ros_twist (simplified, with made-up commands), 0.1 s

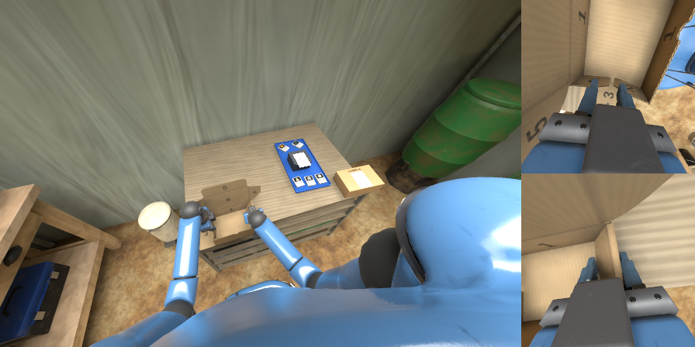R 500 -95 829, 55 0 -84, 1 -100 0, 44. L 480 107 876, 13 -14 -98, -99 -3 -12, 36. Base. Head -17 52. Camera 98 -23 1691, 59 -18 -79, -29 -96 0

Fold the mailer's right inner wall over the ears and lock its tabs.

right_twist: {linear: {x: -0.002, y: -0.033, z: -0.003}, angular: {x: 0.00, y: 0.03, z: 0.00}}
right_gripper: {position: 0.034}
left_twist: {linear: {x: 0.000, y: 0.000, z: 0.000}, angular: {x: 0.00, y: 0.00, z: 0.00}}
left_gripper: {position: 0.039}
cmd_vel: {linear: {x: 0.000, y: 0.000}, angular: {z: 0.00}}
head: {pan: 0.00, tilt: 0.00}
